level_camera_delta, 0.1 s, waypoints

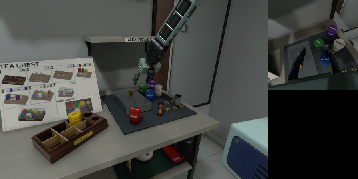R 44 266 832, -21 74 64, 95 0 32, 66. Camera 393, 0 36 93, 100 0 0

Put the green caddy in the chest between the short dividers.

R521504526501506500500
